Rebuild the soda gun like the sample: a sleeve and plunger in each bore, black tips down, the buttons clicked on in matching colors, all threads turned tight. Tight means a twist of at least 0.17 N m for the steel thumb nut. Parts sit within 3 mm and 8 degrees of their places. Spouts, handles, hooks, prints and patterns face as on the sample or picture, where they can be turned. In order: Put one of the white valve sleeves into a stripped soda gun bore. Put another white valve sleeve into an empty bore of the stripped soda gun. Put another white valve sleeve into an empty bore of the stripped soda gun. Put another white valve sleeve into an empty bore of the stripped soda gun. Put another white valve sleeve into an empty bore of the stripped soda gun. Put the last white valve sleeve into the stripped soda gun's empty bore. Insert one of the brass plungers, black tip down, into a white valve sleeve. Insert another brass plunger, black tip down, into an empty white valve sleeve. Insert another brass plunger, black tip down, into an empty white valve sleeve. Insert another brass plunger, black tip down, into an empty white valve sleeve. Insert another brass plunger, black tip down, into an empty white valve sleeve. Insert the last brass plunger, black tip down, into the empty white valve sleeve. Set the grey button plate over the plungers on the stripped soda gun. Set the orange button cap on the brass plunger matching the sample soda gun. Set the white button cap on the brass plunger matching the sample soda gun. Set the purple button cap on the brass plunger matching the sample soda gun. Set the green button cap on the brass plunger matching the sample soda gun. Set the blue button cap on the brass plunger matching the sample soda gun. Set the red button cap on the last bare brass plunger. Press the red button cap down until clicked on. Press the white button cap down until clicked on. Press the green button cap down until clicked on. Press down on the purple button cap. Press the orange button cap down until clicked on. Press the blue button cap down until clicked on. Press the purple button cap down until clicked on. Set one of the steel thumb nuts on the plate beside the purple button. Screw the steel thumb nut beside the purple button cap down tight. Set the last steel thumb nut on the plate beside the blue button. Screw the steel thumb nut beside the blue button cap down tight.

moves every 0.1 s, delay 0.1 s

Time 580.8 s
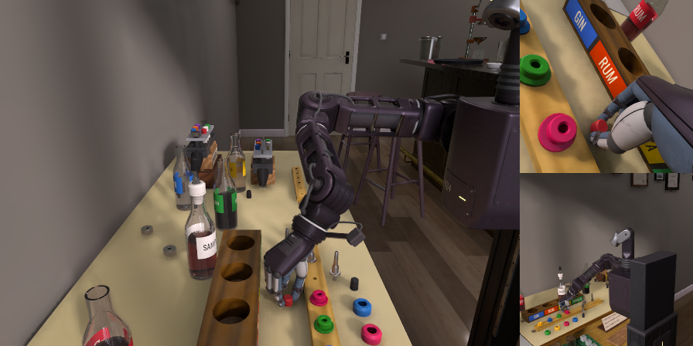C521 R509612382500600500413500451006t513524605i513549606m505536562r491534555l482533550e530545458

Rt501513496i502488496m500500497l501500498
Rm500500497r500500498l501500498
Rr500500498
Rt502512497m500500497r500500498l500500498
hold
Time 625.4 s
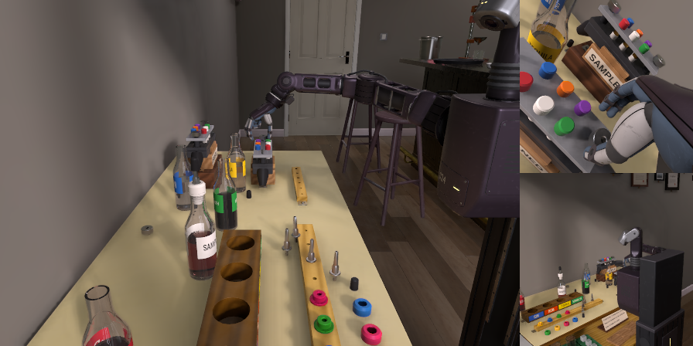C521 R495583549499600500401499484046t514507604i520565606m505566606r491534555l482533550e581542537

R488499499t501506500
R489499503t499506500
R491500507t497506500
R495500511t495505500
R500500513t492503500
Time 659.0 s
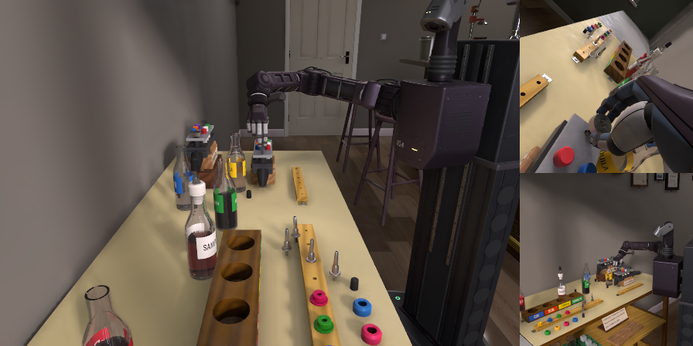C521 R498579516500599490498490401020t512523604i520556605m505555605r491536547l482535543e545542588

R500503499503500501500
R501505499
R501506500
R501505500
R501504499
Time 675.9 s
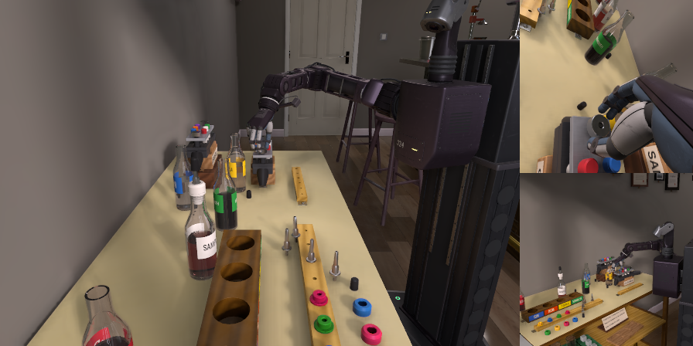C521 R498583516500600500443499418033t512516604i520562605m505562605r491534556l482533549e549538591

Rl500500502
R501494500
R501484500
R504472499
R509462497
R516458497
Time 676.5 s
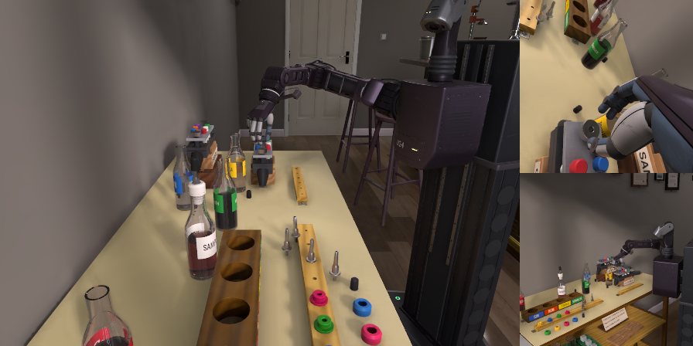C521 R500572516500600499443499418033t512516604i520562605m505562605r491534556l482533550e550535591

R524460496e508486503
R530464496e510485504
R534466495
R531472495
R524480496
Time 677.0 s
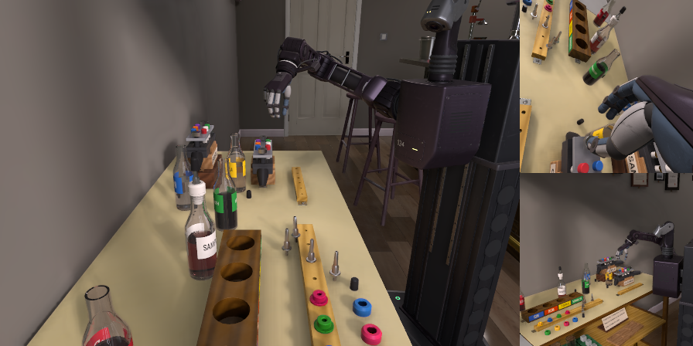C521 R515553514499600500443499418033t512516604i520562605m505562605r491534556l482533550e554529592

R515488498
hold
R501499499
hold
hold
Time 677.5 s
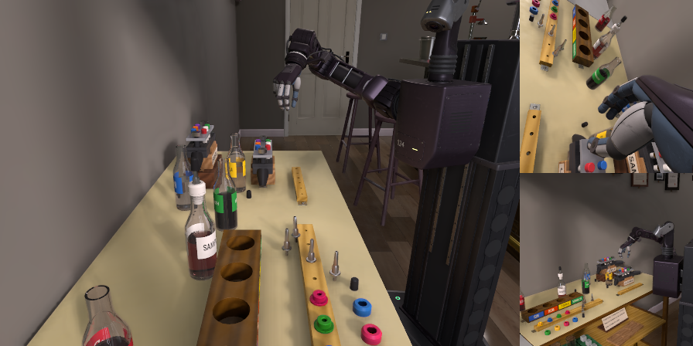C521 R518550514500600500443499418033t512516604i520562605m505562605r491534556l482533550e555527592

hold
hold
hold
hold
hold
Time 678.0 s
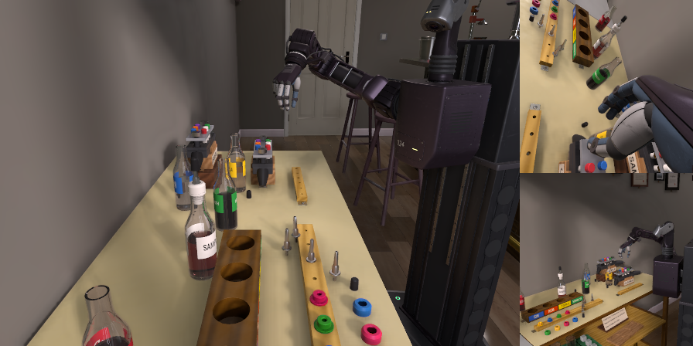C521 R518550514500600500443499418033t512516604i520562605m505562605r491534556l482533550e555527592

hold
hold
hold
hold
hold
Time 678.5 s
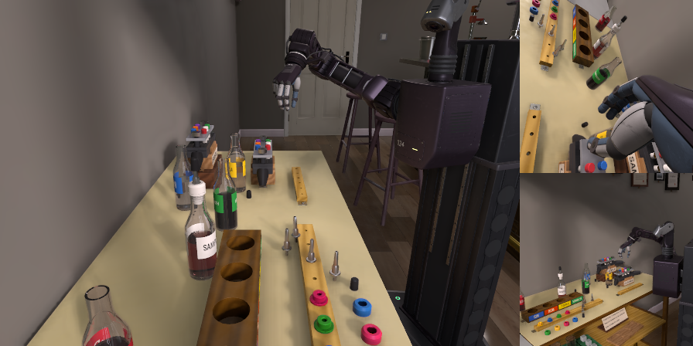C521 R518550514500600500443499418033t512516604i520562605m505562605r491534556l482533550e555527592

done
